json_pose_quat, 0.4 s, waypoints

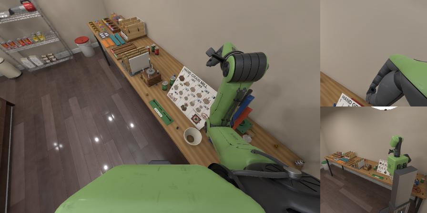R 526 -216 520, 56 18 -81, 72 -58 37, 4, tips 15 32 124, 16 58 126, 6 45 63, -10 43 55. Base. Head 0 58. Camera 119 1 803, 53 0 -85, 0 -100 0
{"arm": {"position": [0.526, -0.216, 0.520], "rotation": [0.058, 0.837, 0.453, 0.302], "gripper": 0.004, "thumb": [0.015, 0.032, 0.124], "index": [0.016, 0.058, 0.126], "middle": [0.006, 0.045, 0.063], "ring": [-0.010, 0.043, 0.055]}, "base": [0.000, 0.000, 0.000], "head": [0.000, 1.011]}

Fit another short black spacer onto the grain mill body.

{"arm": {"position": [0.526, -0.217, 0.520], "rotation": [0.058, 0.837, 0.452, 0.301], "gripper": 0.000, "thumb": [0.017, 0.043, 0.121], "index": [0.017, 0.046, 0.122], "ring": [-0.010, 0.042, 0.056]}, "base": [0.000, 0.000, 0.121]}
